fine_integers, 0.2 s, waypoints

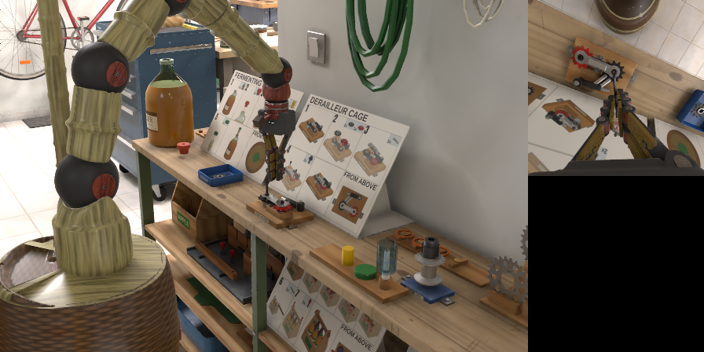R 501 347 94, 0 1 -100, -72 69 0, 4. Base. Camera 155 -1301 708, 17 92 -35, 98 -19 -1
50130,34688,9447,-12293,28875,80,374,0,0,0

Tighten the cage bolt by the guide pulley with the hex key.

51188,33414,9269,-7889,30397,-128,46,13,-46,-4
